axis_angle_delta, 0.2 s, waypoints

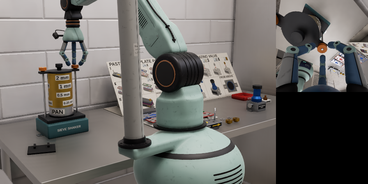R 577 66 298, -1 0 -100, 6 -100 0, 40, tips 0 -28 146, 26 12 146, -22 16 146. Base. Camera -767 706 460, 79 -58 -20, -59 -81 0

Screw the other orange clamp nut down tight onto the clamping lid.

position: 0.4 2.1 2.1; rotation: 0.00 0.00 1.00 15.5; gripper: 4.4; thumb: 0.0 -0.2 0.0; index: 0.0 0.3 0.1; middle: -0.4 0.0 0.1
base: 0.0 0.0 0.0
